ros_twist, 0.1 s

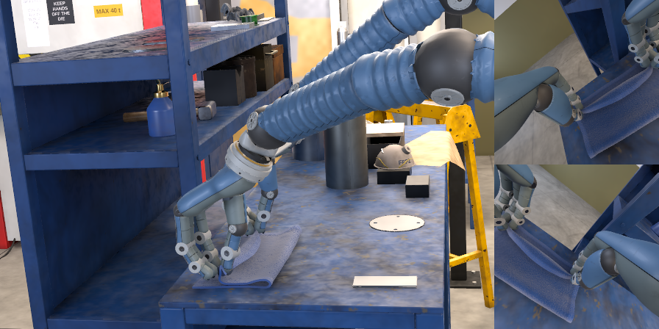R 924 -307 45, -2 0 -100, 100 10 -2, 0, tips 26 62 199, 36 86 201, 8 85 199, -22 81 194. L 936 -48 45, -2 0 -100, -99 12 2, 0, tips 28 -61 198, 38 -87 200, 7 -84 199, -22 -81 194. Camera 480 1440 600, 24 -94 -22, -97 -23 -8

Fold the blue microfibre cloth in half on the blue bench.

right_twist: {linear: {x: 0.005, y: -0.003, z: 0.001}, angular: {x: 0.00, y: 0.00, z: 0.00}}
right_gripper: {position: 0.000}
right_thumb: {thumb_x: 0.000, thumb_y: 0.000, thumb_z: 0.000}
right_index: {index_x: 0.000, index_y: 0.000, index_z: 0.000}
right_middle: {middle_x: 0.000, middle_y: 0.000, middle_z: 0.000}
right_ring: {ring_x: 0.000, ring_y: 0.000, ring_z: 0.000}
left_twist: {linear: {x: 0.000, y: 0.001, z: 0.000}, angular: {x: 0.00, y: 0.00, z: 0.00}}
left_gripper: {position: 0.000}
left_thumb: {thumb_x: 0.000, thumb_y: 0.000, thumb_z: 0.000}
left_index: {index_x: 0.000, index_y: 0.000, index_z: 0.000}
left_middle: {middle_x: 0.000, middle_y: 0.000, middle_z: 0.000}
left_ring: {ring_x: 0.000, ring_y: 0.000, ring_z: 0.000}
